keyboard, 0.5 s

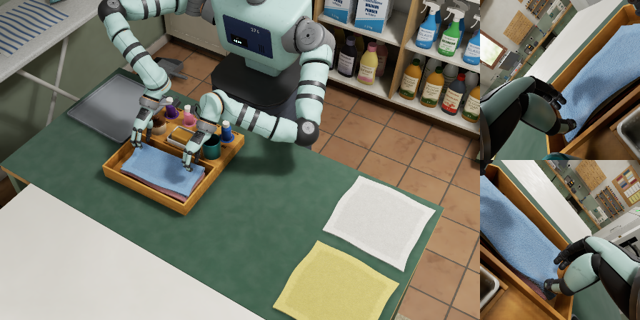R -333 1267 1226, -9 99 -14, -50 -17 -85, 28, tips 13 19 105, 18 60 105, 4 60 105. L -169 1267 1129, -9 99 -15, 50 17 85, 28, tips 13 -19 105, 18 -60 105, 4 -60 105. Base. Camera 1333, -1 74 67, 100 2 0

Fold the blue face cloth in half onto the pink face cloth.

R> a6 r8 s10 L> a6 r7 s10 x1
